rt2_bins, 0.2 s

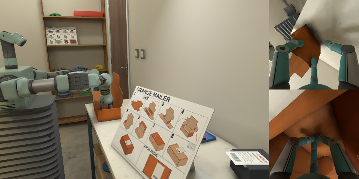R 550 -55 14, 8 16 -98, -53 84 9, 0, tips 0 -6 142, 5 4 143, -7 4 144. L 529 193 80, 8 -80 -59, 3 60 -80, 66, tips 0 41 147, 35 -21 146, -35 -20 147. Base. Camera 408 -1239 451, 26 94 -23, 96 -27 -2

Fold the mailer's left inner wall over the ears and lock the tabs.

0 128 128 128 128 128 128 255 128 128 128 128 129 128 128 128 128 129 107 135 135 125 128 135 128 128 128 128 128 128 128 128 128 128 128 128
